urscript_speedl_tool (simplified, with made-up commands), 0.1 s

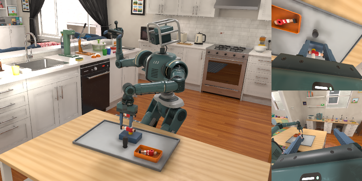R -192 235 2082, -24 7 -97, -95 -21 22, 110. L -33 639 1274, -5 100 -1, -92 -5 38, 46. Base. Camera 792, 1 32 95, 100 -4 0

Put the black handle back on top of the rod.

right: speedl(in_tool([0.000, 0.000, 0.000, 0.00, 0.00, 0.00]), a=5)
right: rq_move(0)
left: speedl(in_tool([0.016, -0.004, 0.159, 0.11, -0.14, -0.13]), a=5)
left: rq_move(149)
set_base([0.000, 0.000, 0.00])
